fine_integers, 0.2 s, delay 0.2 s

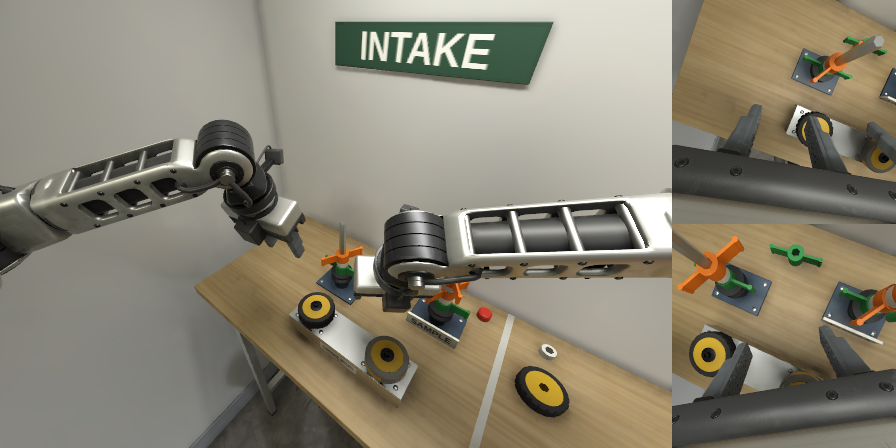R 427 35 967, 41 12 -90, 27 -96 -1, 77. L 436 221 1022, 34 -7 -94, -18 -98 0, 50. Base. Camera 123 26 1340, 76 24 -61, 30 -95 0
42723,3491,96746,-29735,-4031,-6672,7709,43615,22066,102157,30462,-2791,5452,4969,0,0,0

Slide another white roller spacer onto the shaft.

39396,-6171,95815,-30829,681,-6274,4241,43614,22054,102170,30473,-2790,5454,4969,-1,2,3
